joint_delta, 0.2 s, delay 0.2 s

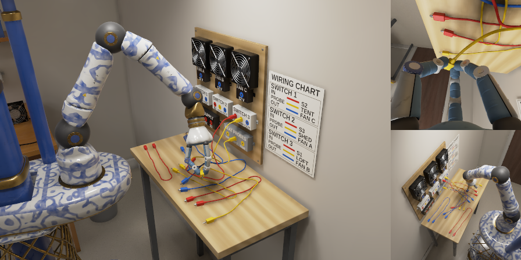R joints -9 24 -16 115 -32 43 33, 467 -149 121, 0 -47 -88, 97 -21 11, 5, tips 0 -22 145, 3 1 146, -6 1 148. Torso joints 508. Base. Camera 179 -1123 771, 23 87 -44, 96 -28 -4

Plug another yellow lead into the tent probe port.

R479440510584416402446519t500522489i472485474m533483472
